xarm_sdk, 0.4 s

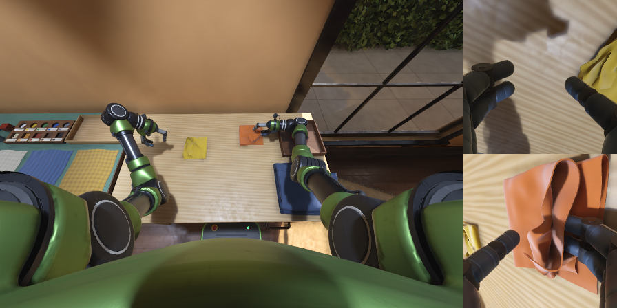R 671 -165 849, 23 67 -70, 0 -72 -69, 40, tips 0 -29 145, 12 28 147, -12 28 147. L 539 389 937, 0 0 -100, 34 -94 0, 50, tips 0 34 145, 12 -33 147, -12 -33 147. Base. Head 0 62. Camera 99 1 1625, 47 0 -88, 0 -100 0
right.set_servo_cartesian([670.6, -165.0, 848.9, -135.5, -9.6, -9.2])
right.set_gripper_position(268)
right.move_thumb(0.0, -28.9, 145.4)
right.move_index(11.5, 28.1, 146.7)
right.move_middle(-11.5, 27.7, 146.7)
left.set_servo_cartesian([539.4, 388.7, 936.7, 179.9, 0.3, 20.1])
left.set_gripper_position(334)
left.move_thumb(0.0, 33.8, 145.4)
left.move_index(11.5, -33.1, 146.8)
left.move_middle(-11.5, -32.7, 146.9)
base.move(0.0, 0.0, 0.0)
head.move(-0.1, 62.0)

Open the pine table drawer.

right.set_servo_cartesian([670.8, -200.7, 853.1, -135.5, -9.6, -9.2])
right.set_gripper_position(271)
right.move_thumb(0.0, -29.5, 145.5)
right.move_index(11.5, 28.2, 146.6)
right.move_middle(-11.5, 27.8, 146.6)
left.set_servo_cartesian([539.4, 388.6, 936.8, 179.8, 0.3, 20.1])
left.set_gripper_position(336)
left.move_thumb(0.0, 34.0, 145.4)
left.move_index(11.5, -33.2, 146.8)
left.move_middle(-11.5, -32.8, 146.8)
base.move(0.0, 0.1, 0.0)
